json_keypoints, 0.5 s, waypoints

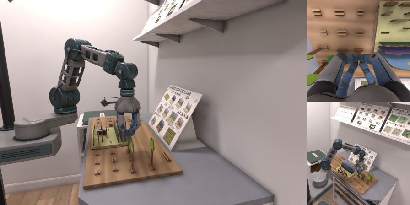R 448 -260 111, 0 0 -100, 81 58 0, 8, tips 0 -12 157, 12 0 158, 0 15 157, -16 0 157. Base. Camera 200 -1030 410, 42 88 -20, 90 -43 1
{"arm": {"points": [447.9, -260.4, 231.2, 436.5, -268.5, 111.2, 459.1, -252.2, 111.2], "thumb": [0.0, -11.6, 157.2], "index": [11.7, 0.0, 157.9], "middle": [0.0, 15.3, 156.9], "ring": [-15.7, 0.0, 157.0]}, "base": [0.0, 0.0, 0.000]}

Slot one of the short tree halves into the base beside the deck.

{"arm": {"points": [447.8, -260.0, 242.4, 439.5, -265.7, 122.4, 455.8, -254.1, 122.4], "thumb": [0.0, 5.7, 147.5], "index": [-10.3, 0.0, 142.4], "middle": [0.0, -8.3, 143.5], "ring": [8.0, 0.0, 143.5]}}
